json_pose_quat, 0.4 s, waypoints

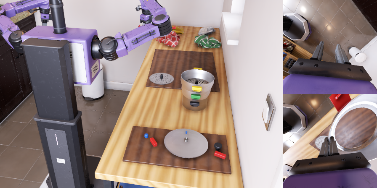R 519 -363 274, 10 -5 -99, 89 -45 11, 7. L 517 363 234, -8 15 -99, 87 50 1, 40. Base. Camera -1207 -657 871, 84 16 -52, 19 -98 0
{"right": {"position": [0.519, -0.363, 0.274], "rotation": [0.045, 0.851, 0.522, 0.029], "gripper": 0.007}, "left": {"position": [0.517, 0.363, 0.234], "rotation": [0.072, -0.499, -0.862, -0.047], "gripper": 0.040}, "base": [0.000, 0.000, 0.000]}

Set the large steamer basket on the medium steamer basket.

{"right": {"position": [0.523, -0.362, 0.274], "rotation": [0.049, 0.851, 0.522, 0.028], "gripper": 0.000}, "left": {"position": [0.519, 0.363, 0.232], "rotation": [0.074, -0.499, -0.862, -0.046]}, "base": [-0.016, 0.000, -0.017]}
